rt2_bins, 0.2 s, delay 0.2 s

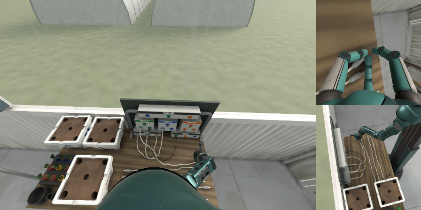R 332 -382 777, 10 -47 -88, -76 -61 24, 9, tips 0 -11 151, 16 9 153, -9 5 149. Base. Camera 107 -7 1694, 67 -7 -74, -10 -100 0

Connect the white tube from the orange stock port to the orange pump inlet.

0 132 127 128 128 128 130 235 128 128 128 128 128 128 128 128 128 128 128 128
